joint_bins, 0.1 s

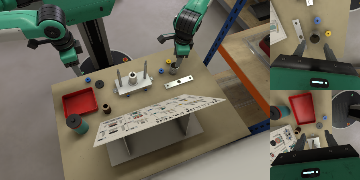R joints 111 35 -98 121 -74 85 -7, 453 -101 216, 1 -1 -100, -100 0 -1, 60. L joints 114 64 -121 119 -86 77 123, 493 328 112, 1 0 -100, -94 34 -1, 58. Torso joints 593. Base. Camera 888 -3 745, -44 13 -89, 34 94 -3

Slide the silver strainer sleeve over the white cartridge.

128 128 128 128 128 128 128 139 123 127 127 128 124 124 130 134 128 128 128 128
